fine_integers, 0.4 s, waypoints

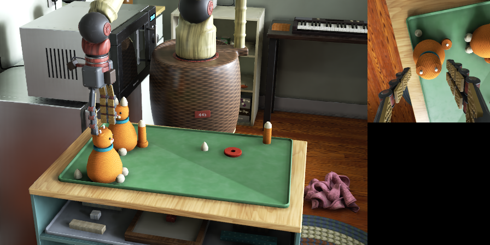R 616 -377 1001, 0 0 -100, -89 46 0, 70. Camera 1997 -322 1628, -90 12 -42, 13 99 0
61610,-37653,100141,-16340,26786,8,7038

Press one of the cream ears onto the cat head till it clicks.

61637,-37695,101377,-16342,26799,36,7037
